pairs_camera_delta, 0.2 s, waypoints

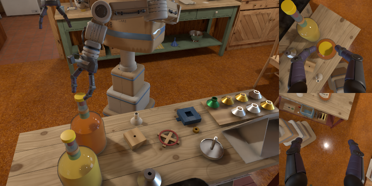R -449 -360 1028, 11 97 24, -86 21 -46, 126, tips 0 -74 146, 0 74 147. L -230 0 743, -32 92 22, -79 -39 48, 52, tips 0 34 146, 0 -34 147. Base. Camera 1549, 1 -78 -63

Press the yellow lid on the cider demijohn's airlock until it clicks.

R: position x=+0 y=+0 z=+0 rotation rx=+0.0 ry=+0.0 rz=+0.1 | L: position x=+14 y=+2 z=-11 grip=+1 thumb thumb_x=+0 thumb_y=+0 thumb_z=+0 index index_x=+0 index_y=+0 index_z=+0 | base forward=+0 left=+0 turn_left=+0.0
